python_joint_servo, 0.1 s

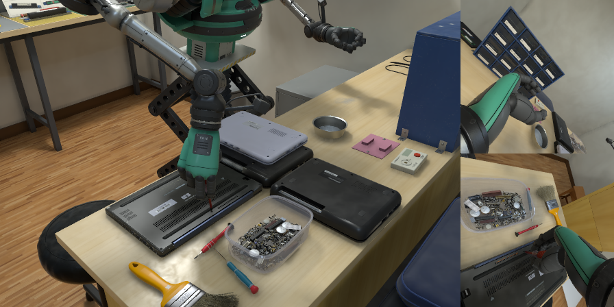R joints 34 106 -53 111 -107 63 -98, 338 -534 82, -24 22 -95, 40 -87 -30, 9, tips 15 33 124, 24 58 125, 6 56 125, -10 44 56, -22 42 50. L joints -66 59 31 137 41 22 95, 363 211 207, 37 -93 -2, -93 -36 -3, 42, tips 15 -18 124, 23 -75 126, 6 -75 125, -10 -40 66, -21 -39 60. Torso joints 229. Base. Camera 765 -1092 584, -47 72 -51, 84 54 -2
right.servo_j([0.600, 1.858, -0.928, 1.935, -1.871, 1.098, -1.716])
right.gripper.move(0.009)
right.move_thumb(0.015, 0.033, 0.124)
right.move_index(0.024, 0.058, 0.125)
right.move_middle(0.006, 0.056, 0.125)
right.move_ring(-0.010, 0.044, 0.056)
right.move_little(-0.022, 0.042, 0.050)
left.servo_j([-1.151, 1.022, 0.541, 2.398, 0.714, 0.387, 1.655])
left.gripper.move(0.042)
left.move_thumb(0.015, -0.018, 0.124)
left.move_index(0.023, -0.075, 0.126)
left.move_middle(0.006, -0.075, 0.125)
left.move_ring(-0.010, -0.040, 0.066)
left.move_little(-0.021, -0.039, 0.060)
torso.move(0.229)
base.move(0.000, 0.000, 0.000)

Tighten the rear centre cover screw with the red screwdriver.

right.servo_j([0.596, 1.843, -0.924, 1.925, -1.873, 1.117, -1.682])
right.gripper.move(0.001)
right.move_thumb(0.016, 0.049, 0.119)
right.move_index(0.022, 0.048, 0.122)
right.move_middle(0.006, 0.053, 0.123)
right.move_little(-0.021, 0.042, 0.050)
left.servo_j([-1.147, 1.022, 0.538, 2.399, 0.716, 0.383, 1.653])
left.move_thumb(0.015, -0.018, 0.125)
left.move_ring(-0.010, -0.041, 0.066)
